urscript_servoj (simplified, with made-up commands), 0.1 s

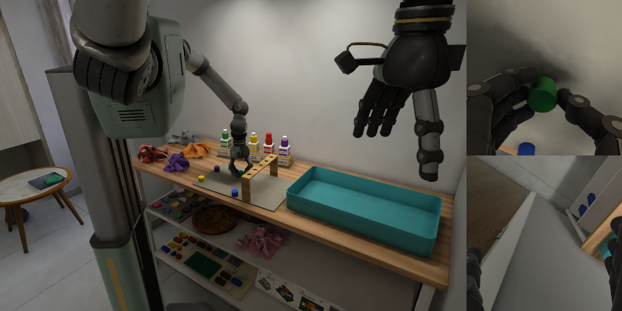R joints -26 141 25 98 -69 42 40, 516 -383 511, 0 0 -100, 0 100 0, 126, tips 0 -75 145, 23 74 147, 0 74 147, -23 74 147. L joints 26 79 -73 110 -48 -23 -75, 296 427 51, 0 0 -100, 100 -8 0, 25, tips 0 20 144, 23 -14 146, 0 -22 147, -23 -17 145. Torso joints 926. Base. Camera 289 -753 670, -2 91 -41, 100 0 -5
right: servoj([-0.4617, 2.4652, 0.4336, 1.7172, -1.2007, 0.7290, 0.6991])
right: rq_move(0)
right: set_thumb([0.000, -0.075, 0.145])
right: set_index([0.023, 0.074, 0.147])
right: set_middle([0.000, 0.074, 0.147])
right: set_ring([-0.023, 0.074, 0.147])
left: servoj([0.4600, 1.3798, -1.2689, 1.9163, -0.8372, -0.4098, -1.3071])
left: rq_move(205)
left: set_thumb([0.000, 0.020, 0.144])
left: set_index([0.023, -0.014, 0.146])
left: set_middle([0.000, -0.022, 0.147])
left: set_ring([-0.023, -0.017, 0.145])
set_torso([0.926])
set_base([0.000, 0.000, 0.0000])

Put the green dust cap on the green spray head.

right: servoj([-0.4609, 2.4646, 0.4336, 1.7182, -1.2008, 0.7287, 0.6993])
left: servoj([0.4991, 1.4829, -1.2231, 2.0275, -0.9230, -0.3663, -1.2478])
left: rq_move(235)
left: set_thumb([0.000, 0.016, 0.142])
left: set_middle([0.000, -0.014, 0.145])
left: set_ring([-0.023, -0.016, 0.145])
set_base([0.000, 0.000, -0.0003])
